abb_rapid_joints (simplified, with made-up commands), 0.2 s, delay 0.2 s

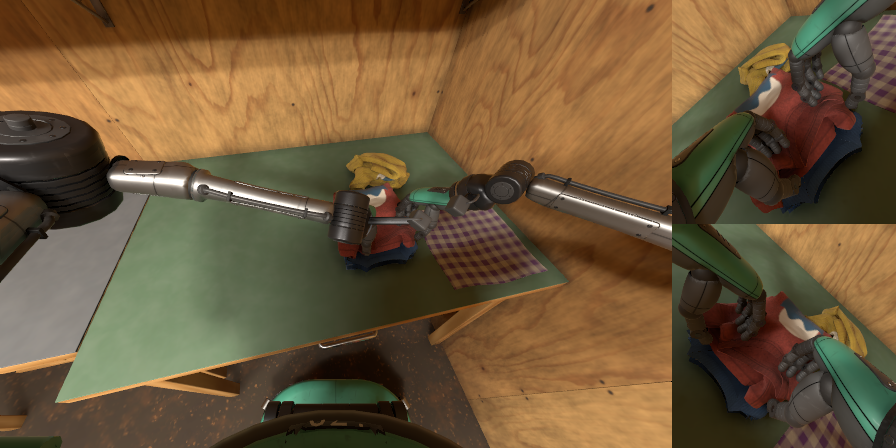R joints 70 69 -77 114 79 -45 11, 475 -179 873, -9 13 -99, 81 58 0, 39, tips 15 20 124, 21 74 125, 4 74 126, -13 75 122, -28 77 110. L joints 96 21 -107 112 43 -68 101, 442 -75 864, -3 -14 -99, -99 13 1, 39, tips 15 -20 124, 21 -74 125, 4 -74 125, -12 -75 122, -27 -77 109. Torso joints 245. Base. Head 0 43. Camera 135 0 1293, 64 0 -77, 0 -100 0
T_ROB_R: MoveAbsJ [70.5,69.4,-77.2,114.0,79.4,-44.5,10.6], v10, fine, tool0;
T_ROB_R: g_MoveTo 38.9;
T_ROB_R: Set_thumb [15.3,20.2,124.5];
T_ROB_R: Set_index [20.9,74.2,125.3];
T_ROB_R: Set_middle [4.4,74.0,125.8];
T_ROB_R: Set_ring [-12.8,74.7,121.9];
T_ROB_R: Set_little [-28.1,76.7,109.5];
T_ROB_L: MoveAbsJ [96.0,20.6,-107.1,111.6,43.4,-67.5,100.7], v10, fine, tool0;
T_ROB_L: g_MoveTo 39.0;
T_ROB_L: Set_thumb [15.3,-20.0,123.9];
T_ROB_L: Set_index [21.0,-74.2,125.0];
T_ROB_L: Set_middle [4.0,-73.8,124.6];
T_ROB_L: Set_ring [-12.1,-74.7,121.5];
T_ROB_L: Set_little [-27.2,-77.2,109.1];
Set_torso [244.9];
Set_base [0.0,0.0,0.0];
Set_head [-0.1,42.9];

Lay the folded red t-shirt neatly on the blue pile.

T_ROB_R: MoveAbsJ [70.5,69.4,-77.1,114.0,79.5,-44.6,10.6], v10, fine, tool0;
T_ROB_R: g_MoveTo 28.7;
T_ROB_R: Set_thumb [15.3,25.2,124.5];
T_ROB_R: Set_index [20.9,68.9,125.3];
T_ROB_R: Set_middle [4.4,68.0,124.8];
T_ROB_R: Set_ring [-12.8,68.8,121.9];
T_ROB_R: Set_little [-27.0,72.7,109.5];
T_ROB_L: MoveAbsJ [95.8,20.5,-107.2,111.5,43.4,-67.4,100.7], v10, fine, tool0;
T_ROB_L: g_MoveTo 30.8;
T_ROB_L: Set_thumb [15.3,-24.0,123.9];
T_ROB_L: Set_index [21.0,-70.2,125.0];
T_ROB_L: Set_middle [4.0,-68.5,125.2];
T_ROB_L: Set_ring [-12.6,-69.6,121.4];
T_ROB_L: Set_little [-27.2,-71.8,109.1];
Set_head [-0.2,43.0];
